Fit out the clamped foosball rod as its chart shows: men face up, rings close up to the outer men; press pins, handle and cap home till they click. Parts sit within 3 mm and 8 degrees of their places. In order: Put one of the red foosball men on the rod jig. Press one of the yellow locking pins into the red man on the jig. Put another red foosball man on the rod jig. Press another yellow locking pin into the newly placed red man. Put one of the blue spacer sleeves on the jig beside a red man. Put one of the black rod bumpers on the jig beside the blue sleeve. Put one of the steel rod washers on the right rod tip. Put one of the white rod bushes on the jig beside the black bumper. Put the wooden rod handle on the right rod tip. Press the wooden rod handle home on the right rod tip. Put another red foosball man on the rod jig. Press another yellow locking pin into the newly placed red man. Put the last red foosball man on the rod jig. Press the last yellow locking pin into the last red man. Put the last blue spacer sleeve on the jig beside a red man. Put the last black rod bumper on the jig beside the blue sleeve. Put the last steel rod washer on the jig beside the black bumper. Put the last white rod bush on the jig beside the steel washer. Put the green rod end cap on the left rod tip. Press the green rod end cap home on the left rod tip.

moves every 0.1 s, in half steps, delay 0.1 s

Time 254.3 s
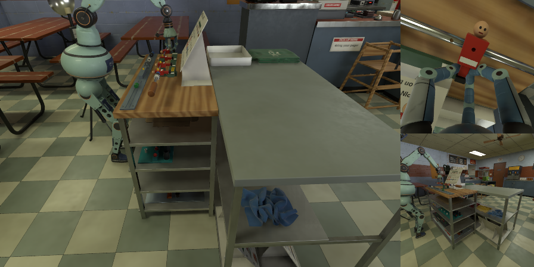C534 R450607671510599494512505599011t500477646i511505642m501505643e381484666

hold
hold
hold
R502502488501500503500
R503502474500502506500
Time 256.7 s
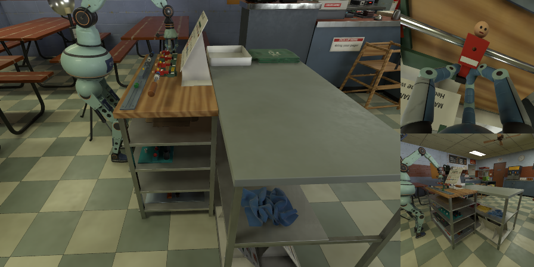C534 R451607662504600493513506599013t500478645i513507643m501507643e384486662

R509506499t500496500i503501500m496501500
R509504499t500490501i506504501m485505502
R508500501t500488501i507505502m475510502
R504492499t500487502i508505503m472511503
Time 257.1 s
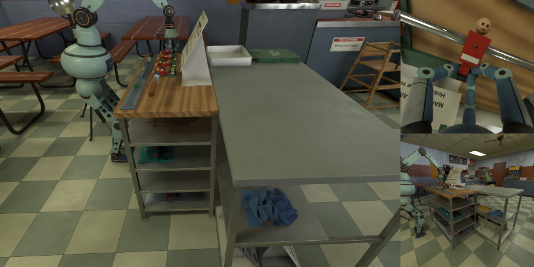C534 R452607662504600493513506599028t500470646i518510644m492512644e384487662

R501480498t500492501i506504502m474509502
R498464499t500502501i504503502m489501502
R491456495t500506500i498499501m502495501
R470472470502506501500t500512500i497499501m508494501
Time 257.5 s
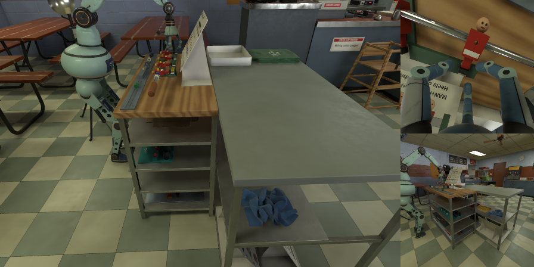C534 R452600661504600494513506599048t500466647i524514646m470517646e381483661

R449490441502512501500t500512500i496498500m510494500
R438496425502514501500t500505500i496498500m504497500
R434498423504514501500t500505500m505497500
R432498423503514503500t500503499i496498499m504498499
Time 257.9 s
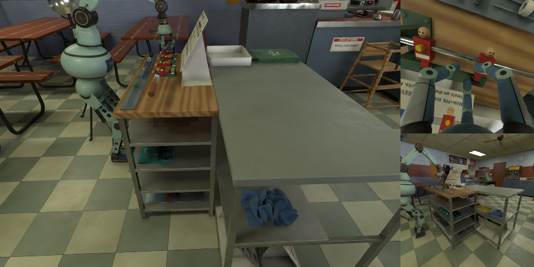C534 R439598646503600496523503597031t500476647i519511647m479512647e373476655

R434500423501514503500t500510496i489493494m512493494
R435504421501514503500t500504499i495497498m505497498
R435508421503514503500t500508497i489494495m511494495
R437518422504514501500t500499501i501501502m499501502
